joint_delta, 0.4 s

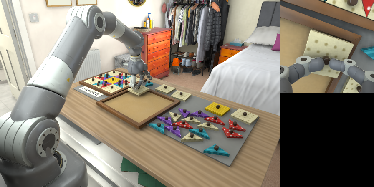R joints -23 48 -5 67 -14 66 -14, 747 251 55, 16 4 -99, 96 24 16, 8, tips 0 -18 158, 30 105 170, 0 13 160, -30 110 169. Torso joints 799. Base. Camera -46 -461 533, 67 59 -44, 66 -75 -1

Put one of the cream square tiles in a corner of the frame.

R500513502498505486505492t500503498i500500500m500496498r500505496 B500500500
